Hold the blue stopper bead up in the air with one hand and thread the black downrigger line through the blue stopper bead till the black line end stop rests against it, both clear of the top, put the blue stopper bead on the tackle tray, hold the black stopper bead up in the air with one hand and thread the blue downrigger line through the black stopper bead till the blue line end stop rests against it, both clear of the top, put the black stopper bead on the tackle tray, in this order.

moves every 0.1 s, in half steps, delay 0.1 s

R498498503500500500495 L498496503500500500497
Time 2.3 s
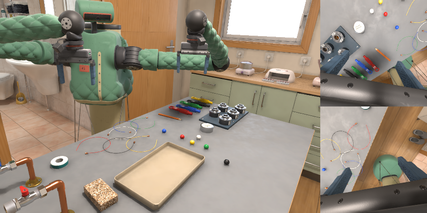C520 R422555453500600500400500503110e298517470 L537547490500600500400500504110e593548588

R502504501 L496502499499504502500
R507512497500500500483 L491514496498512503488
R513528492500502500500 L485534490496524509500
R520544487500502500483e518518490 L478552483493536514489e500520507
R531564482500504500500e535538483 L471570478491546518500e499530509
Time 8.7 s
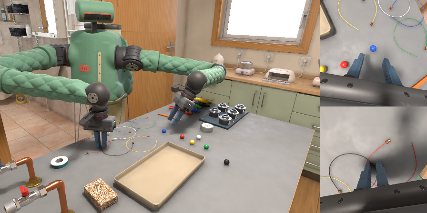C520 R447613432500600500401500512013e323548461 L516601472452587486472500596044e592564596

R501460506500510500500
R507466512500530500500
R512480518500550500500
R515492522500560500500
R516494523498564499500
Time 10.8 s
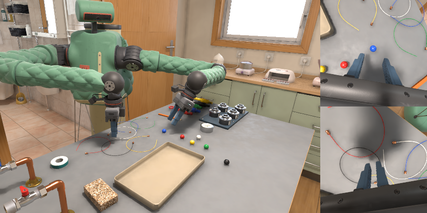C520 R457605445499600500492500600013e332542461 L516601472452587486472500596044e592564595

R496506507499488497500 L479504496502512482496
R493512507501480498500 L468508491504520472500
R490516508500476500500 L463514487506524466497
R492516509500474500500 L469524489505520470500
R494516508500478500500 L477534495504514479500
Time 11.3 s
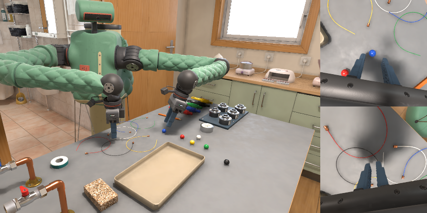C520 R456609446500600500477500597013e330544461 L509604470470595495487501599038e592548578

R498514506500486500500 L488536499502508489500
R498512506 L494530501
R498508503 L499516502500500500500
hold
hold
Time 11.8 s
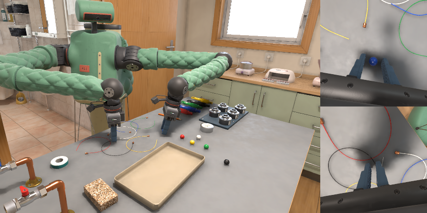C520 R456612447500600500469500595013e330546461 L507612469476597498492500600038e592544574

hold
R499502502
R499506502
R499506502
L497496501
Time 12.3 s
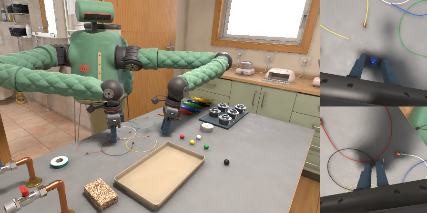C520 R456614447500600500469500595013e330547461 L507612469476597498491500600038e592544574

hold
hold
R499498502
R499496502500500500487 L498498503500500500462
hold
hold
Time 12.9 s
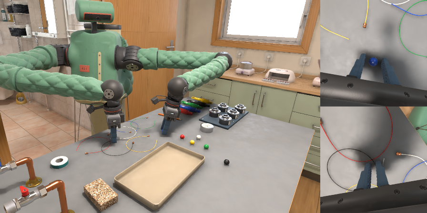C520 R456614447500600500469500595000e330547461 L507612469476597498491500600024e592544574

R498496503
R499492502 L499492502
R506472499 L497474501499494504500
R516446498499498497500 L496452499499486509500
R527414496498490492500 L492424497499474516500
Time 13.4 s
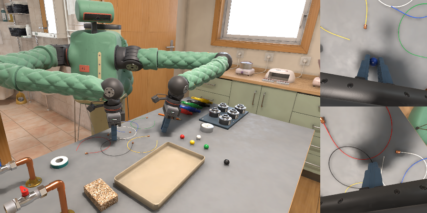C520 R457609446501600500469500595000e331544461 L507608469473596496487500599018e592545576

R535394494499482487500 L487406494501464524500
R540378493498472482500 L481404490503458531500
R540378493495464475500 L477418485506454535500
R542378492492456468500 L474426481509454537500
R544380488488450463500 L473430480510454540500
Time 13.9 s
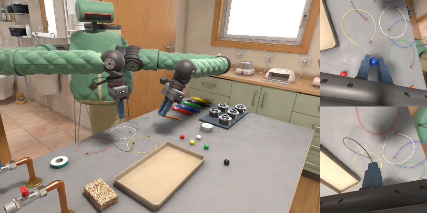C520 R468579444519598499445512583000e332536461 L502586465452586486453487587018e592550581

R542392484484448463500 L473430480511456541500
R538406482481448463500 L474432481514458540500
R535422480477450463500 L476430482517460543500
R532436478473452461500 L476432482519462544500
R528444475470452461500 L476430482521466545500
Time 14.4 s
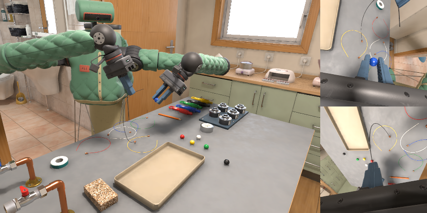C520 R477558439548588498424542550000e330538461 L497571460432569476435458563018e593553583

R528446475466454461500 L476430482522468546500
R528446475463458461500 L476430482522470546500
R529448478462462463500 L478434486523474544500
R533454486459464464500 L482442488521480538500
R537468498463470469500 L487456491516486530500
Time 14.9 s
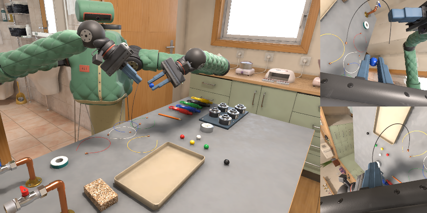C520 R485544432575566497434575501000e328549461 L491554455417545468445423533018e593553584

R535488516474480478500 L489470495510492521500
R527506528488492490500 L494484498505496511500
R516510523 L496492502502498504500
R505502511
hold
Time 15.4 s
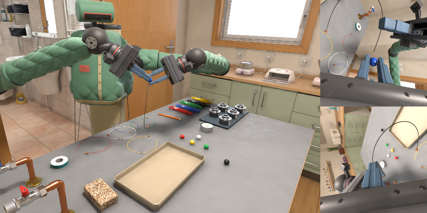C520 R493543435583556497445581482000e331557461 L490549454413536466454414524018e592553584

hold
hold
hold
hold
hold
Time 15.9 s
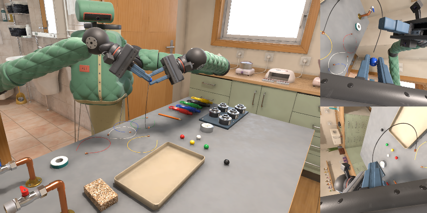C520 R493543435583556497445581482000e331557461 L490549454413537466454414524018e592553583

hold
hold
hold
hold
hold
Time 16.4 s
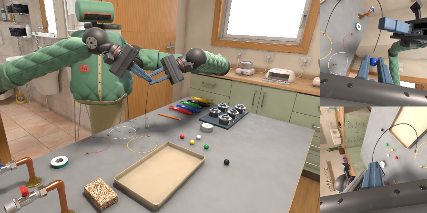C520 R493543435583556497445581482000e331557461 L490549454413537466454414524018e592553584

hold
hold
hold
R506498506505494503500
R512498510510486507500
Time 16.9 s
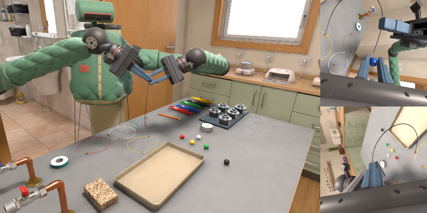C520 R493543435583556498445581482000e331557461 L490549454413537466454414524018e592553584

R517498511513484509500 L499496502
R513498509512486508500
R507496507507490504500
hold
hold
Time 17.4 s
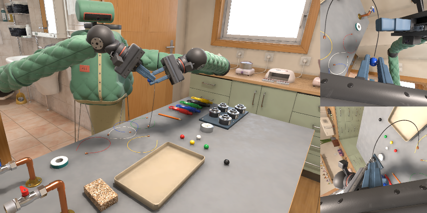C520 R496544437579560512442580483000e339557461 L490549454413537466454414524018e592553583

R496496502
L498496503
hold
hold
hold
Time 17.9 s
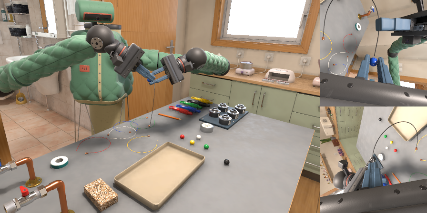C520 R496544437579560512442580482000e339557461 L490549454413537466454414524018e592553583

hold
hold
hold
hold
hold
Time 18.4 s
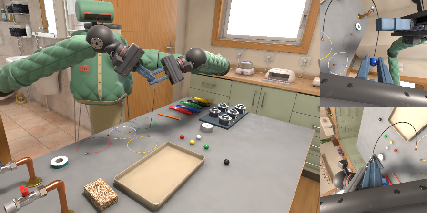C520 R496544437579560512442580482000e339557461 L490549454413537466454414524018e592553583

hold
R497496505
hold
R496496509
R495498511
R494500513
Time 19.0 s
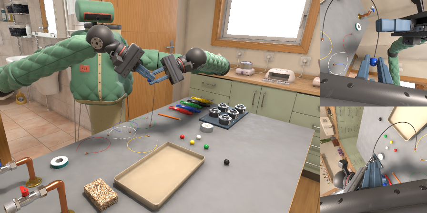C520 R496544438579560512442580483000e339557461 L490549454413537466454414524018e592553583

R494500513
R496498509
hold
hold
hold
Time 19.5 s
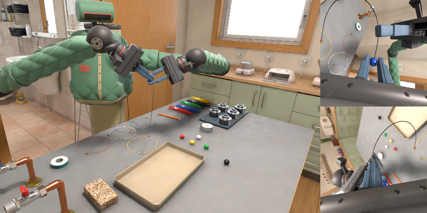C520 R495544440579560512442580482000e338557461 L490549454413537466454414524018e592553583

hold
hold
hold
R498498503
R495500511
R493502522
